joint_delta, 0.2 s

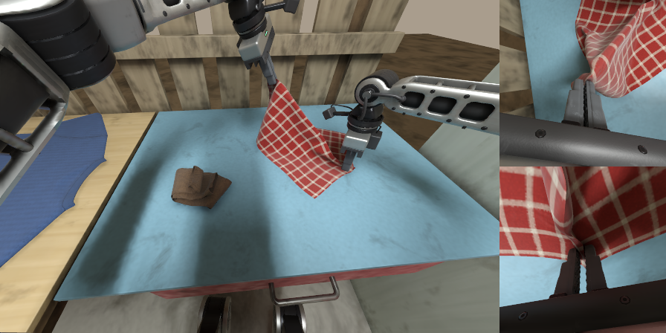R joints 94 45 -99 90 -89 90 -14, 479 -254 156, -6 -10 -99, 85 -53 0, 9. L joints 108 4 -97 44 -64 72 -67, 615 -29 337, 24 -41 -88, -92 20 -34, 2. Torso joints 288. Base. Head 3 46. Camera 120 5 504, 70 4 -72, 5 -100 0

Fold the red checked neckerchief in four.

R497496497493495499497497 L500498500496500501498501 B500500500
